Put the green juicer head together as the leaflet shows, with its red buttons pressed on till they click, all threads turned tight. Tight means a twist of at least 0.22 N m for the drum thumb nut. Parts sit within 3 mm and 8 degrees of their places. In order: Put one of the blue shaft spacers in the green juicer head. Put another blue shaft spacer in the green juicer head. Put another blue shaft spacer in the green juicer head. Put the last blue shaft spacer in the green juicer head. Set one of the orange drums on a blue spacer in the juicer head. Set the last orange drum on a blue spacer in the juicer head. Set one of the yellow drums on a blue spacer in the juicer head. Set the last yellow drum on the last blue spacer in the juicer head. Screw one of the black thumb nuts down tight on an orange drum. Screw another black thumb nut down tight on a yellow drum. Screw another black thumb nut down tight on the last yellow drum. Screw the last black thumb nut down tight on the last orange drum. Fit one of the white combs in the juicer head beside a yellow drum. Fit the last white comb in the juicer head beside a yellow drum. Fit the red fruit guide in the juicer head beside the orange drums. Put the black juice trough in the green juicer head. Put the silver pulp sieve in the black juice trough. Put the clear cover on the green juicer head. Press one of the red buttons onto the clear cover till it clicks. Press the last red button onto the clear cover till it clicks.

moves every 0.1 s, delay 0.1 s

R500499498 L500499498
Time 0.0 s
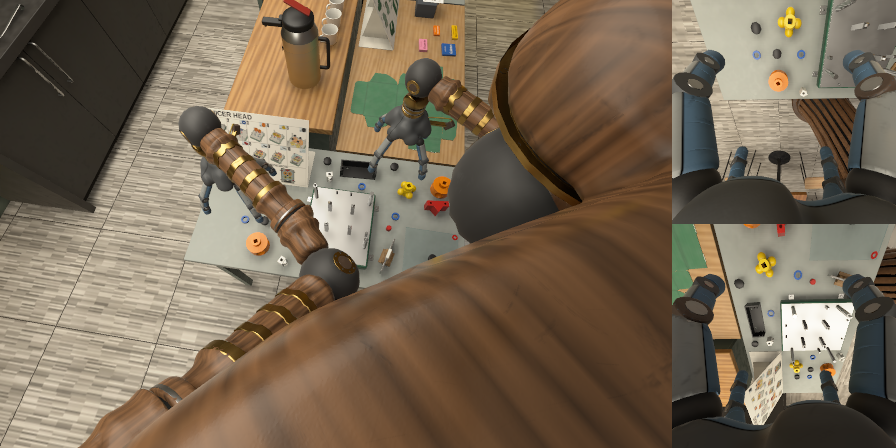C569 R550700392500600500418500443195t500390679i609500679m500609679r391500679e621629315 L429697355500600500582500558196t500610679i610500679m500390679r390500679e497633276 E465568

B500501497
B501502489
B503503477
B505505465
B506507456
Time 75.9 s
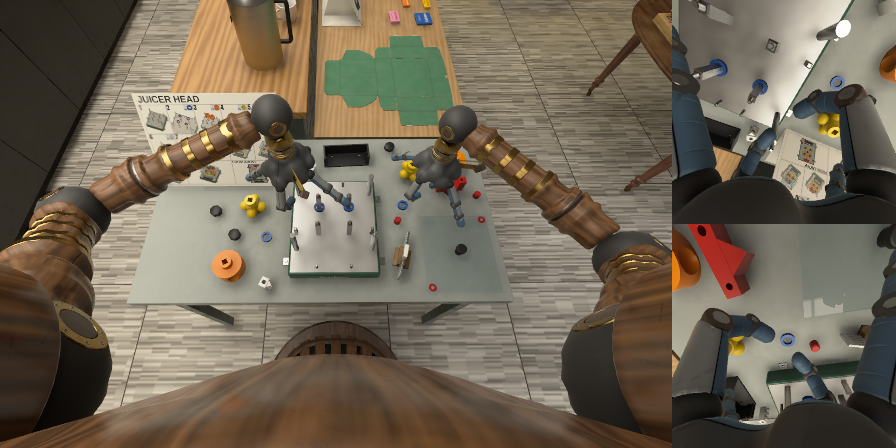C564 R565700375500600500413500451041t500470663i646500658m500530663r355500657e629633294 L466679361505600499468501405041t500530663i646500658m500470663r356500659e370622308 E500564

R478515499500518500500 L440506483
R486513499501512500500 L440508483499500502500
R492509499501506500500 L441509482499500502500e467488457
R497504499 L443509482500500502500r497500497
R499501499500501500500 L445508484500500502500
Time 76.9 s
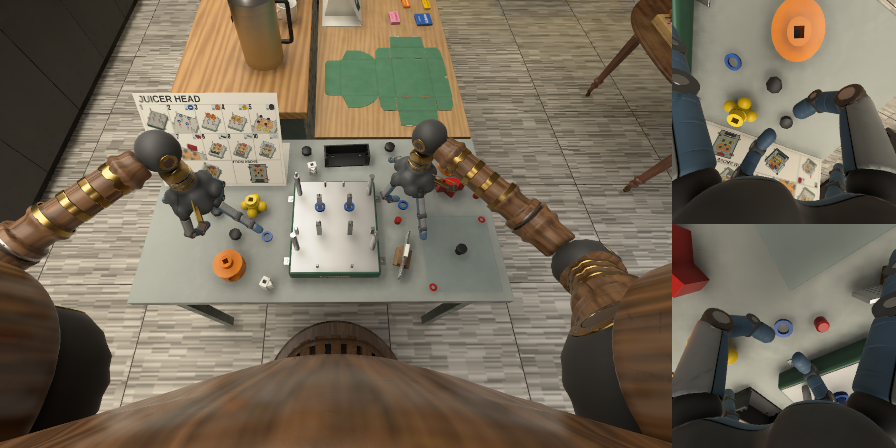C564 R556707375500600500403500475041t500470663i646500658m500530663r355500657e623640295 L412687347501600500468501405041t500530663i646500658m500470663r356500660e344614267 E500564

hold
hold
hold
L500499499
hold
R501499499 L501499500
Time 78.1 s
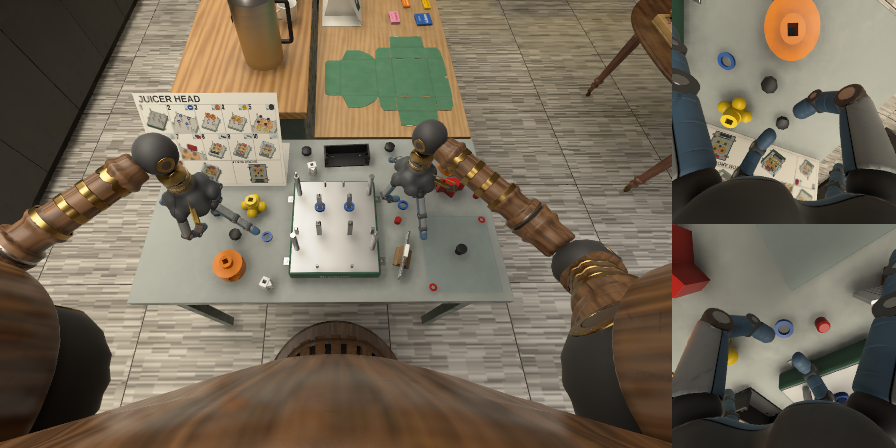C564 R556709375500600500403500475041t500470663i646500658m500530663r355500657e622640294 L411687347500600500468500405041t500530663i646500658m500470663r356500660e344614266 E500564

R503522499501499500500
R502518499
R501510499
R500504499
hold
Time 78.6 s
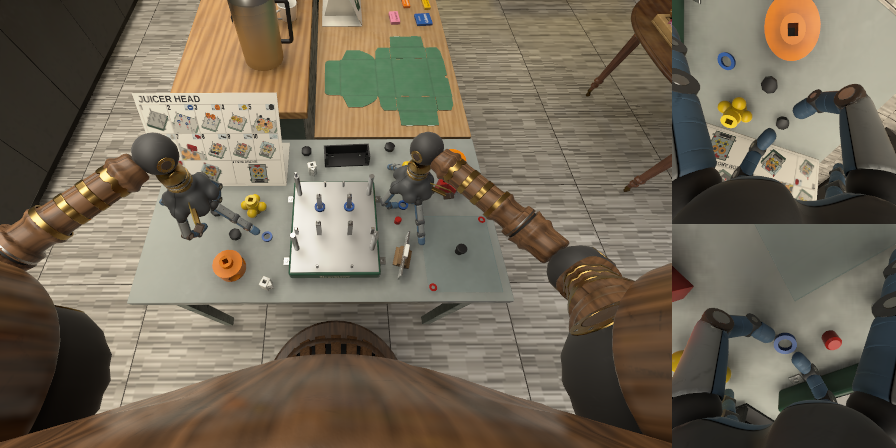C564 R557718375500600500403500475041t500470663i646500658m500530663r355500657e621642293 L411687347500600500468500405041t500530663i646500658m500470663r356500660e344614266 E500564

hold
hold
Rt500505500m500495500
hold
Rt500505500m500495500
Rt500505500m500494500
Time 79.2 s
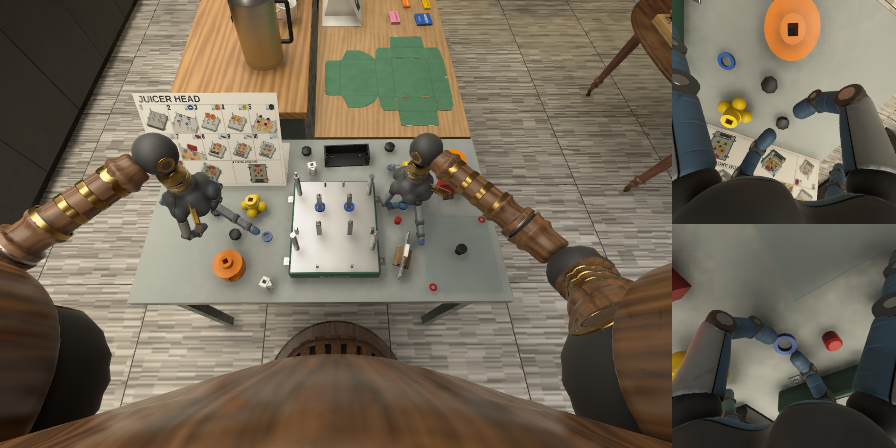C564 R557718375500600500403500475031t500475663i646500658m500525663r355500657e621642292 L411687347500600500468500405041t500530663i646500658m500470663r356500660e344614266 E500564

Rt500505500m500495500
Rt500505500m500494500
Rt500501499i499500500m500497498r500500501
Rt500503497i496500503m500494495r503500503
Ri492500506r506500505
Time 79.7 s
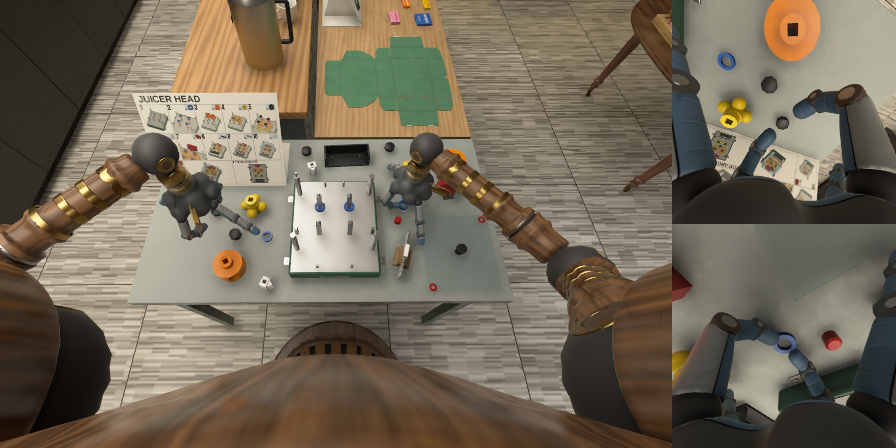C564 R557718375500600500403500475027t500477663i644500659m500523664r354500658e621642293 L411687347500600500468500405041t500530663i646500658m500470663r356500660e344614267 E500564

Rt500505497i493500506m500492496r508500506
Rt500506497i492500506m500491496r508500506
Ri492500506m499491495r508500506
Ri492500505r508500506
R501497499t500506496i492500505r508500505
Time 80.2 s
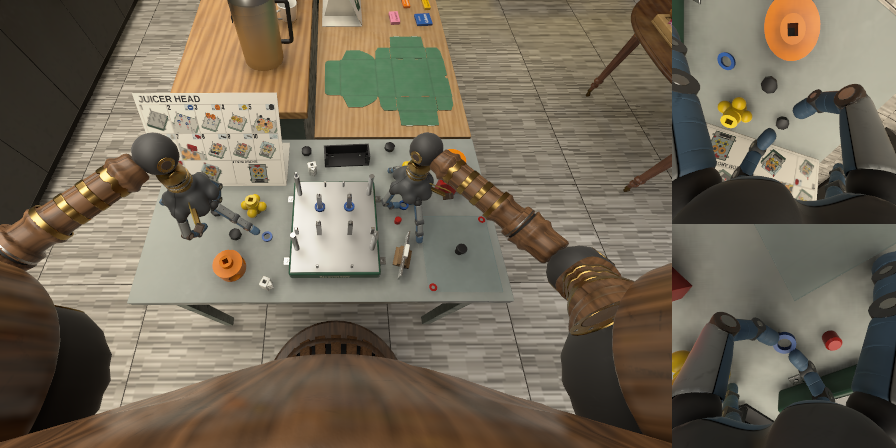C564 R557718375500600500403500475026t500477663i633500667m500523664r366500667e621642293 L411687347500600500468500405041t500530663i646500658m500470663r356500660e344614267 E500564

R501491499i492500505r508500505
R501482500i492500505r508500505
R500473499i492500505r508500505
R497466497500498500500i491500504r509500505
R492462494500495500500i492500504r508500504
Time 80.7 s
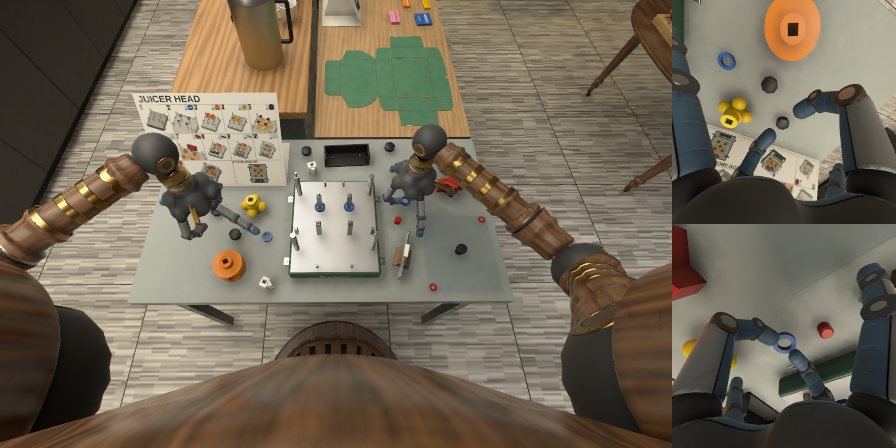C564 R556707375500600501404500473026t500477664i621500675m500523664r378500674e623640294 L411687346500600500468500405041t500530663i646500658m500470663r356500660e344614266 E500564

R482460488499490500500e505486515
R473459481499484501500e503484519
R466461476499479500500
R460466473499476500500
R456475471499473500500
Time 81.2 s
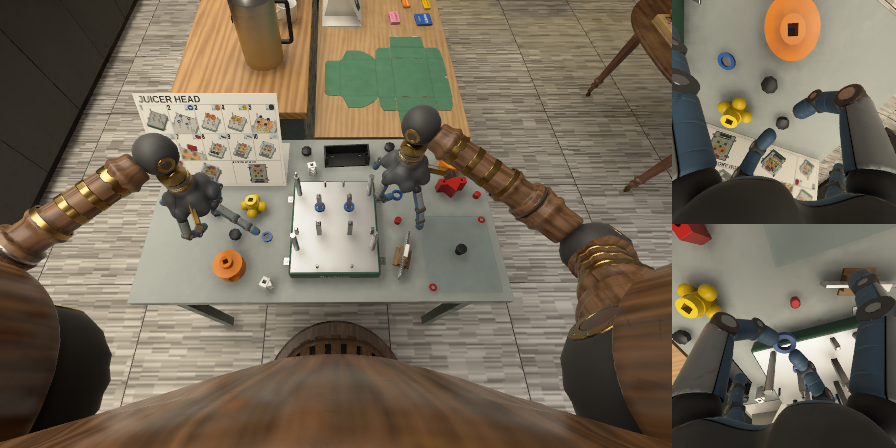C564 R538684363500600500420500440026t500477664i616500677m500523664r383500677e624632304 L411688347500600500468500405041t500530663i646500658m500470663r356500660e344614267 E500564

R453485469499471500500
R453492468499472501500e485484531
R455495469500473501500e489466542
R462498473499476501500e487465540
R470502479499482501500e484482526
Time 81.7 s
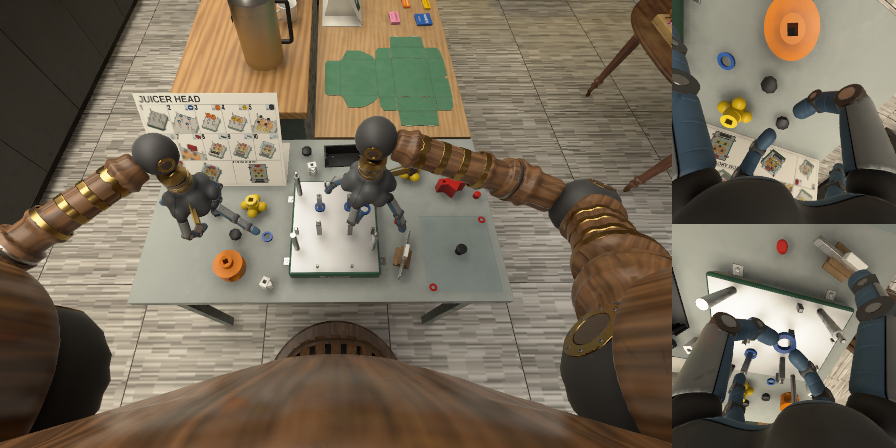C564 R516681348501600500456501410026t500477664i616500677m500523664r383500677e616620323 L411688347500600500468500405041t500530663i646500658m500470663r356500660e344614267 E500564

R481506486499489501500
R492509493499495501500
R499507498
R502503499500500501500
hold
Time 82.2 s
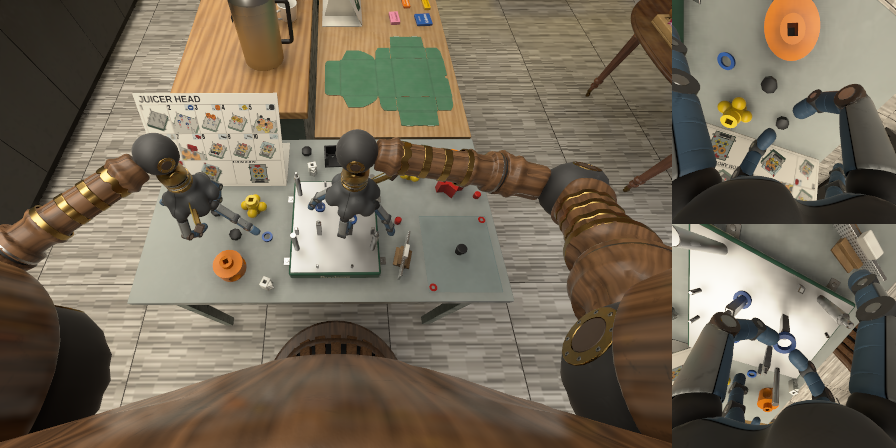C564 R511684345500600499466499406026t500477664i616500677m500523664r383500677e613620326 L412688346500600500468500405041t500530663i646500658m500470663r356500660e344614266 E500564

hold
hold
R500501499
R501504499501499500500
R501507499
R501508499
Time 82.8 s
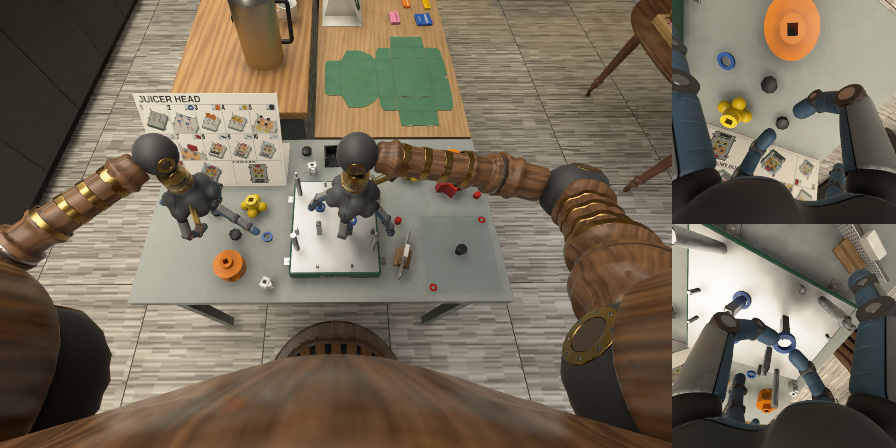C564 R511687345500600500467500406026t500477664i616500677m500523664r383500677e613620325 L412688346500600500468500405041t500530663i646500658m500470663r356500660e344614266 E500564

R501509499
R501509499
R501509499
R501510499
R501514499501500502500
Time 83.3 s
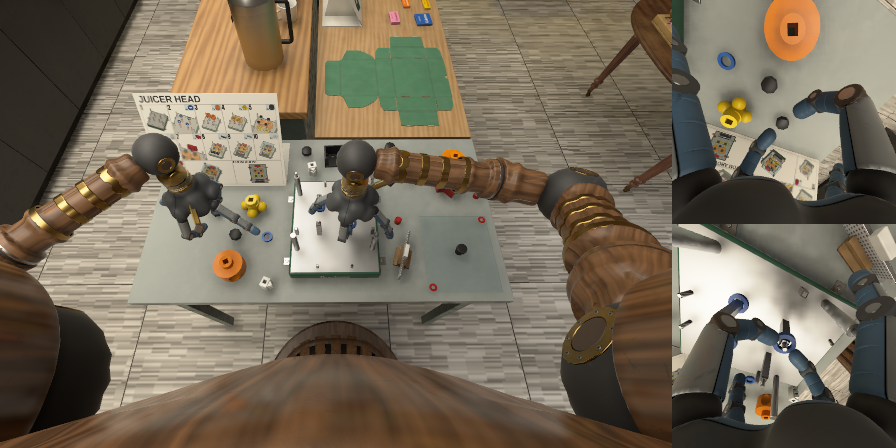C564 R511692345500600500467500406026t500477664i616500677m500523664r383500677e613622324 L412688346500600500468500405041t500530663i646500658m500470663r356500660e344614266 E500564

R501517499501500503500
R502521499501500503500
R502522499502500504500
R501519498
R501515499
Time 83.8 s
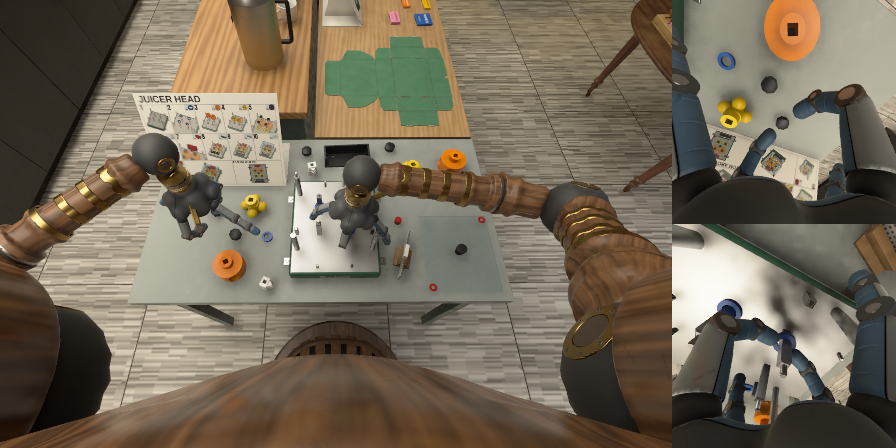C564 R511703345495600502467500406026t500477664i616500677m500523664r383500677e615626318 L411688346500600500468500405041t500530663i646500658m500470663r356500660e344614266 E500564

R501511499500500501500
R501508499
R501504499
hold
hold
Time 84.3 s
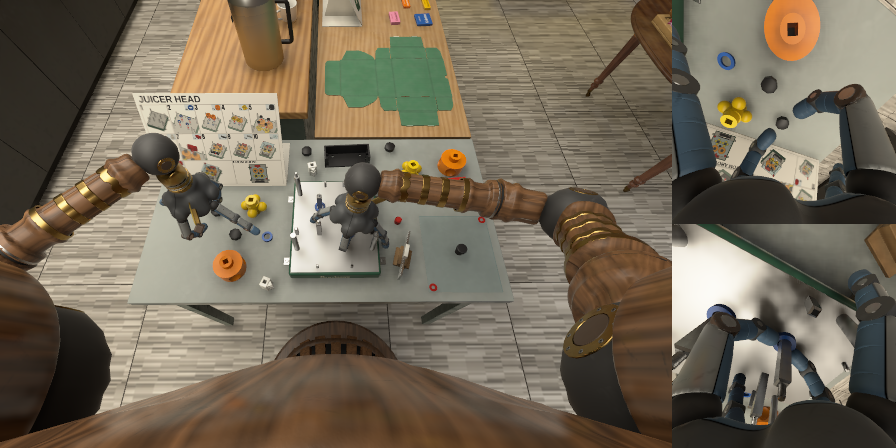C564 R511707345494600502467500406027t500477664i616500677m500523664r383500677e615628317 L412688347500600500468500405041t500530663i646500658m500470663r356500660e344614266 E500564

Rt500503498m499496498
Rt500501500m500499500
Rt500499500m500501500
Rt500498500m500502500
Rt500497500m500503500
Rt500496500m500504500
Rt500496500i513500494m500504500r488500494
Ri519500489r483500490
Rt500499499i519500489m500502499r480500487
Ri515500490r484500489
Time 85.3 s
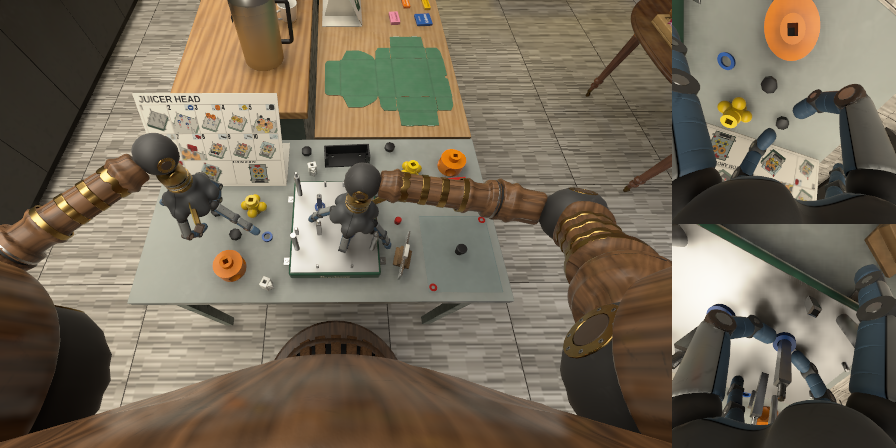C564 R511707345494600502467500406037t500472664i629500670m500528664r371500670e615628317 L412688347500600500468500405041t500530663i646500658m500470663r356500660e344614266 E500564

Ri513500490r488500491
R501498499i509500493r492500494
R501495499i505500495r495500496
R501491499i504500496
R501486499
